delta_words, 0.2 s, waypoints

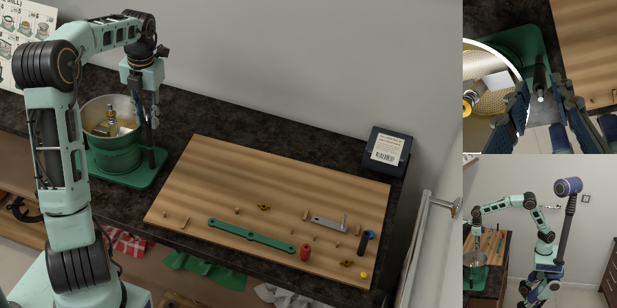R -197 992 1115, 0 100 -1, 94 -1 -34, 30. Base. Camera 2013, 2 71 71, 100 -2 0

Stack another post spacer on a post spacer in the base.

R right 3 up 25 near 1 tipaway 0 B500500500
